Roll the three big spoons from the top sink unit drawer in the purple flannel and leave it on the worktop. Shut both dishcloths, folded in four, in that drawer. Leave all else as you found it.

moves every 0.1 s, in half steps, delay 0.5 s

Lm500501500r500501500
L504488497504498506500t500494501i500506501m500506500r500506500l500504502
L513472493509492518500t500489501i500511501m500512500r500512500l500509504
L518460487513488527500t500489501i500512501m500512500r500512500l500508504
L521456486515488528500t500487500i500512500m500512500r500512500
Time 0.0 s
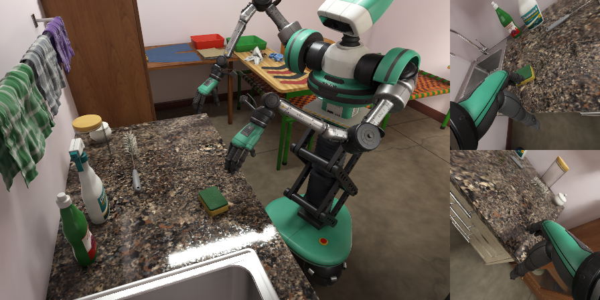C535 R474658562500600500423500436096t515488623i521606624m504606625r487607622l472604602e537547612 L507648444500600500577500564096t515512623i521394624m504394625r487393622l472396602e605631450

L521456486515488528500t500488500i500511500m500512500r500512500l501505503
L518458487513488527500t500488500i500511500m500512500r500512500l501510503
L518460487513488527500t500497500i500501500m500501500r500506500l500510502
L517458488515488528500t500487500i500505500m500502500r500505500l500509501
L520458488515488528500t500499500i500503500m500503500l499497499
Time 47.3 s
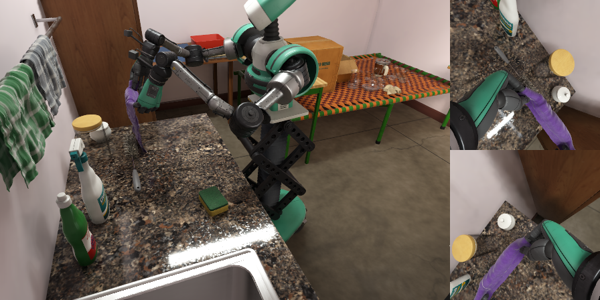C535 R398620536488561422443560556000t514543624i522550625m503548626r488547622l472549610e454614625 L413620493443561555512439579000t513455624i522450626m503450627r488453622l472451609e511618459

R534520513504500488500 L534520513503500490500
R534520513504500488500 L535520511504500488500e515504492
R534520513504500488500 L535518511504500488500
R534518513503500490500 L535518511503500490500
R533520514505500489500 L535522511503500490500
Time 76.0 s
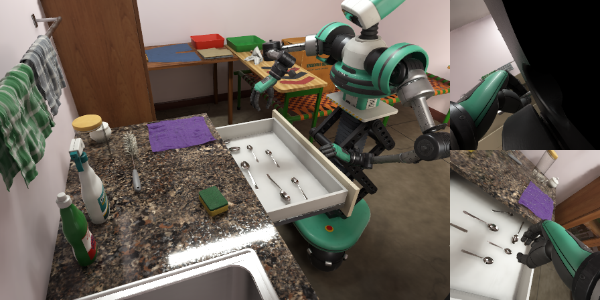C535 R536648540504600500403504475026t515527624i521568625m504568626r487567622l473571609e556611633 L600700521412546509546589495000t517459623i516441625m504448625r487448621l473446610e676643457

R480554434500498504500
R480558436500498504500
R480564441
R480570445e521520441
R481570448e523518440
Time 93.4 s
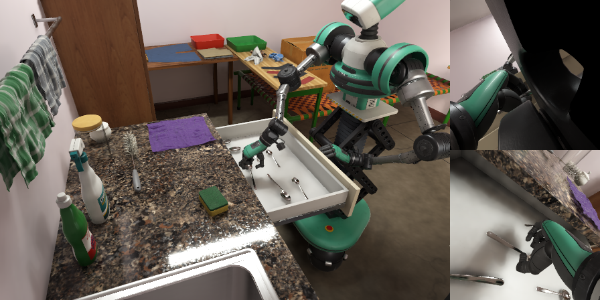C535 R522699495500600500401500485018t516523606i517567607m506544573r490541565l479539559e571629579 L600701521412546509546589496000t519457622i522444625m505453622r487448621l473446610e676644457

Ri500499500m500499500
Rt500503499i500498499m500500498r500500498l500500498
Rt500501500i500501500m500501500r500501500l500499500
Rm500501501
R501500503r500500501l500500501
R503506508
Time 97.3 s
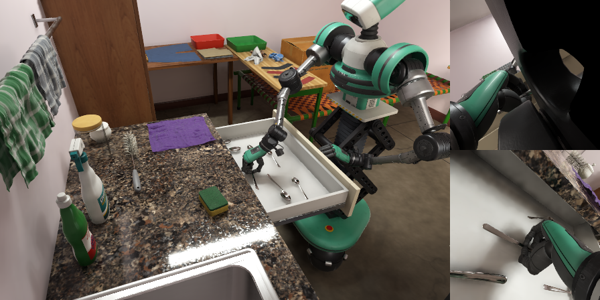C535 R523708499500600500401500486000t518536605i519553607m506544571r490540563l479539557e573633580 L600701521412546509546589496000t519457622i522444625m505453622r487448621l473446610e676644457

Rm500500499r499501499l500501499
hold
hold
hold
R501500503
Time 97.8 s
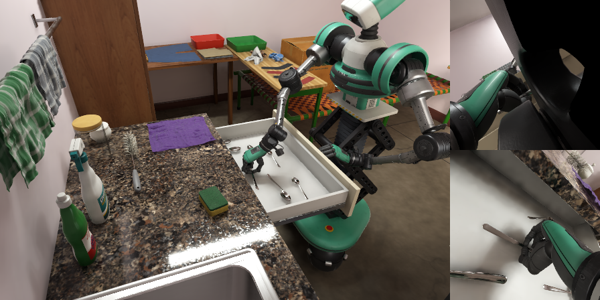C535 R523708499500600500401500486000t518537605i519553608m507544567r491541559l479540554e573633580 L600701521412546508546589496000t519457622i522444625m505453622r487448621l473446610e676644457

R501496503
R499494502
R500490500
R502488501t501504498i501496499m500500499r500501499
R502486501
R501484503t501505497i501496498m500501498r500501498l500500499
R502482501
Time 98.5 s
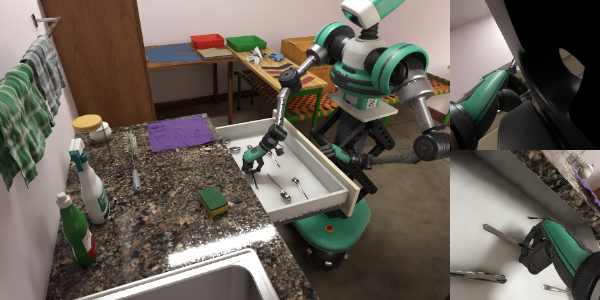C535 R523708499500600500401500486000t518537606i519552607m507544566r490542559l478541553e572633580 L600701521412546509546589496000t519457622i522444625m505453622r487448621l473446610e676644457

R499480502
R500480500
R499478502
R502478501t500506497m500500499r500501499l500501499
R502480501
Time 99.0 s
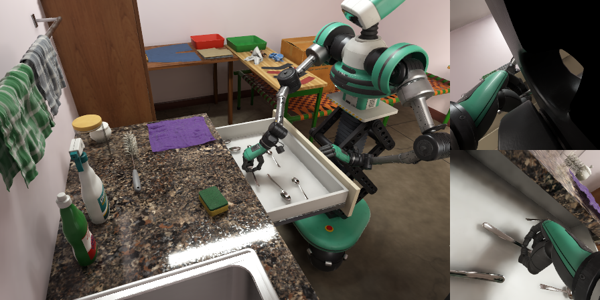C535 R523705499500600500401500486000t518536607i520551608m507544564r490542557l478541552e571632581 L600701521412546509546589496000t519457622i522444625m505453622r487448621l473446610e676644457

hold
R501496503
hold
hold
R499478506500498500500
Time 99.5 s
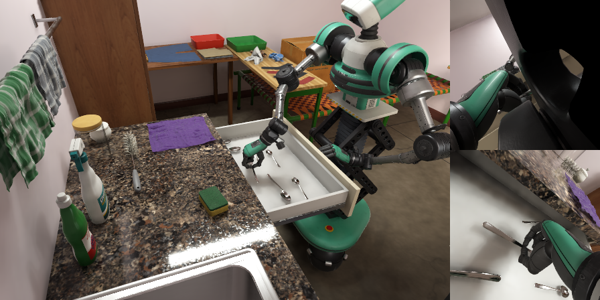C535 R523699499500600500401500486000t518536607i520551608m507545563r490543556l478542551e569631583 L600701521412546509546589496000t519457622i522444625m505453622r487448621l473446610e676644457

R497458510e478480521
R496448512500496500500
R499450511501496498500
R497450510
R497450510500498500500
R496448512500496500500
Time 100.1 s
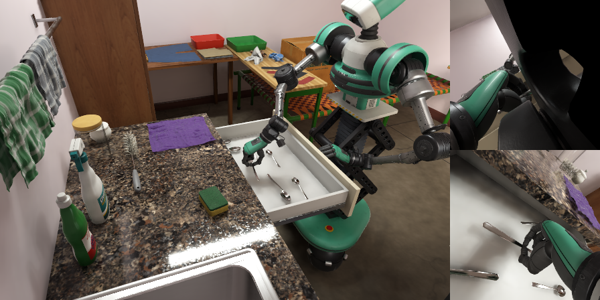C535 R523697499500600500401500486000t518537607i520552608m507545563r490543556l478542551e568630584 L600701521412546509546589496000t519457622i522444625m505453622r487448621l473446610e676644457

R498450513
R495454515500498500500
R489456517500496500500
R479460523499496502500e483478525
R476464526498496504500t500506496i500497499
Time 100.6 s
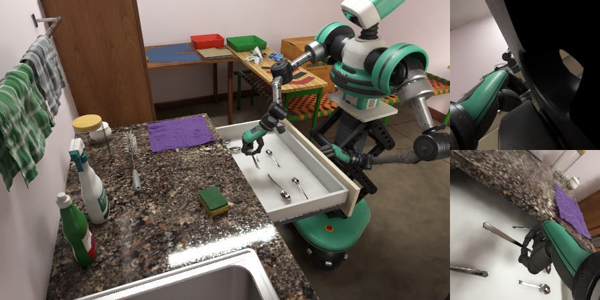C535 R522684502500600500401500483000t518537607i520552608m507545563r490543556l478542551e563625590 L600701521412546509546589496000t519457622i522444625m505453622r487448621l473446610e676644457

R472466529500496504500
R475468528501496503500
R475466528498496504500
R474466529498496504500
R474468529498496504500
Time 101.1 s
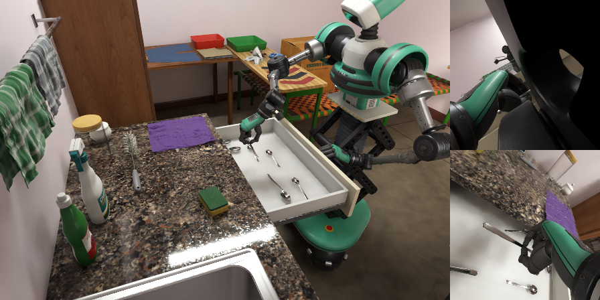C535 R518672506499600499402499480000t518537607i520552608m507545563r490543556l478542551e559621596 L600701521412546509546589496000t519457622i522444625m505453622r487448621l473446610e676644457

R472468529498496504500
R468474524500496504500
R463484524500498504500
R460492522498498504500
R456494520497498505500
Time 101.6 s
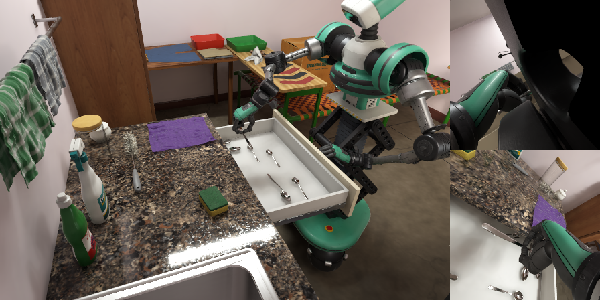C535 R511663513496600499403495476000t517537606i519552608m507545563r490543556l478542551e556617604 L600701521412546509546589496000t519457622i522444625m505453622r487448621l473446610e676644457

R454496520497498505500t501504498m500500501r500500501
R454496520499498506500r500499501l501499501e497492510
R454498520499498506500e497492510
R454496520497498505500m500500502r500499501e498494508
R454496520497498505500
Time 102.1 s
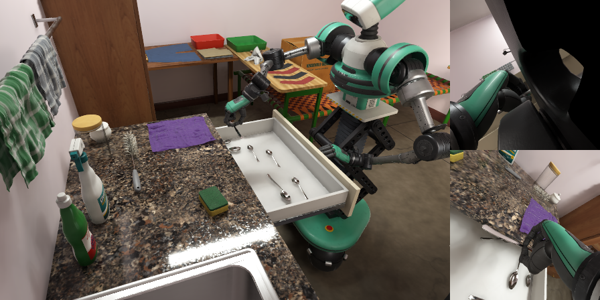C535 R501659520492600497404492473000t517537606i519553609m507545563r490543556l478542551e555615609 L600701521412546509546589496000t519457622i522444625m505453622r487448621l473446610e676644457

R454496520497498505500
R456498520499496506500
R456496520499498506500
R454496520497498505500
R455496518497498505500
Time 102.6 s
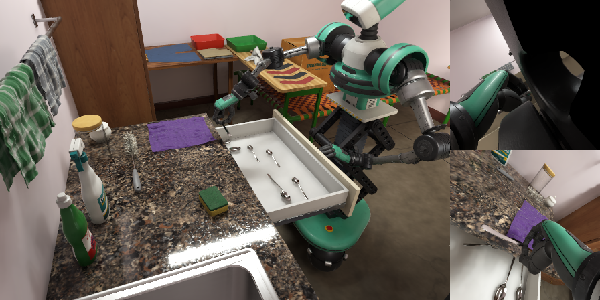C535 R489658524487599496405487472000t517537606i519553609m507545564r490542557l478541552e554614611 L600701521412546509546589496000t519457622i522444625m505453622r487448621l473446610e676644457

R454498520499498506500
R455496518498498508500
R456500516496498507500
R455506513497498505500
R455512509497500505500
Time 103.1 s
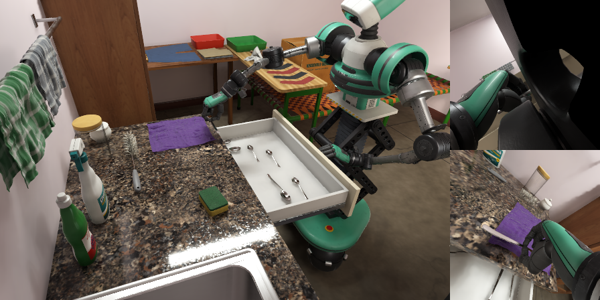C535 R476658529483598494406482469000t517537606i519553609m507545565r490542558l478541552e554613612 L600701521412546509546589496000t519457622i522444625m505453622r487448621l473446610e676644457

R455514504497500505500
R454514506499500506500
R457512505499500506500
R473506504
R490500502498502504500
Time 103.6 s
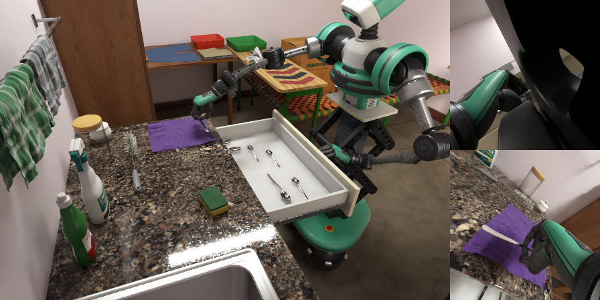C535 R464659533479597492408477468000t517537606i519553609m507545565r490542558l478541552e554613609 L600701521412546508546589496000t519457622i522444625m505453622r487448621l473446610e676644457

hold
hold
R501504503
R501510503
R501514503t501503499i501495497r500500501l500500501
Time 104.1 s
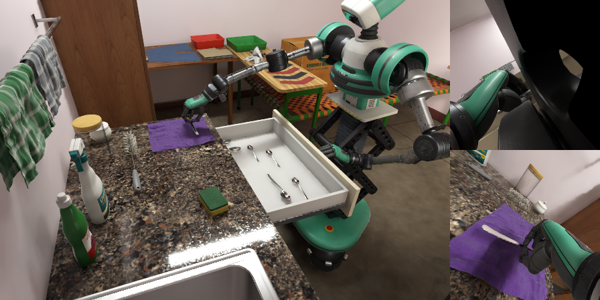C535 R454663534475596491409474468000t517537606i519553609m507545565r490542558l478541552e557613597 L600701521412546509546589496000t519457622i522444625m505453622r487448621l473446610e676644457

R501512503
R502512501
R502512501
R501514503
R501512503
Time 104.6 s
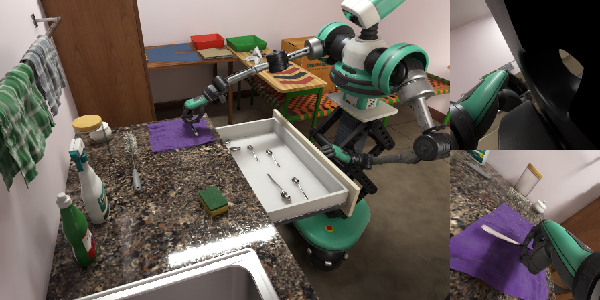C535 R454664534474596491409473469000t517537606i519553609m507545565r490542558l478541552e557613596 L600701521412546509546589496000t519457622i522444625m505453622r487448621l473446610e676644457

R501508503
R501502503502500501500
R502498501 Lt503470483
hold
Rt501503499i501496497
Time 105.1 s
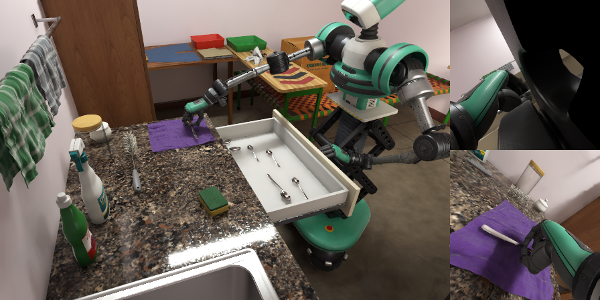C535 R454668534474596491409473469000t517537606i519552609m507545565r490542558l478541553e558614594 L600701521412546509546589496000t519457622i522444625m505453622r487448621l473446610e676644457

Rt500501500i500499499
Rt500499500i500501500
Rt500498500i500502500
Rt500497500i500503500
Rt500497500
